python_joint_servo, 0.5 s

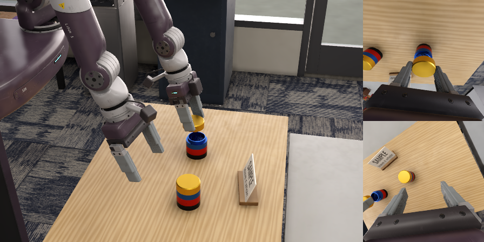R joints -4 19 37 108 1 -4 -161, 450 -163 174, 35 2 -94, -25 -96 -12, 85. L joints -9 22 64 68 -1 9 1, 493 121 107, 29 -4 -96, 16 99 0, 57. Torso joints 859. Base. Camera 729 -942 807, -21 81 -54, 97 24 -2
right.servo_j([-0.069, 0.326, 0.641, 1.887, 0.013, -0.069, -2.812])
right.gripper.move(0.085)
left.servo_j([-0.157, 0.377, 1.113, 1.194, -0.014, 0.156, 0.010])
left.gripper.move(0.057)
torso.move(0.859)
base.move(0.000, 0.000, 0.000)

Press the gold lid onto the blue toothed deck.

right.servo_j([-0.069, 0.326, 0.642, 1.887, 0.010, -0.069, -2.809])
left.servo_j([-0.158, 0.428, 1.089, 1.150, 0.023, 0.172, -0.030])
left.gripper.move(0.047)
